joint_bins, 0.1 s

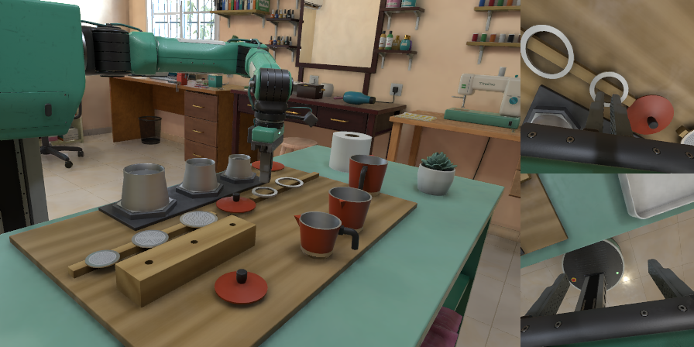R joints 109 52 -80 133 -65 100 -97, 381 -197 266, 1 0 -100, 0 -100 0, 110. L joints 93 74 -100 110 -91 83 -112, 508 428 66, -1 0 -100, 53 -85 0, 10. Torso joints 594. Base. Camera 1099 -145 337, -69 65 -31, 67 74 6

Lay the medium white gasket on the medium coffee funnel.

128 128 128 128 128 128 128 255 128 128 128 128 128 128 128 23 128 128 128 128
